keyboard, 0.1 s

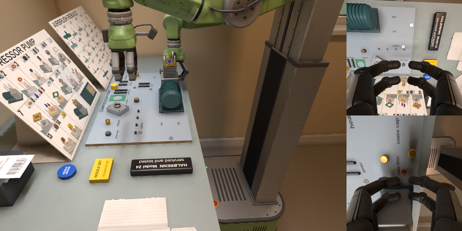R 2 434 943, 0 99 -14, 100 0 5, 15, tips 18 -15 131, 18 16 131, -18 15 131, -18 -15 130. L -131 268 602, 0 100 0, 6 0 -100, 14, tips 18 15 131, 18 -15 131, -18 -15 130, -18 15 131. Base. Camera 1278, 0 55 84, 100 0 0

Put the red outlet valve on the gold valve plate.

R> f6
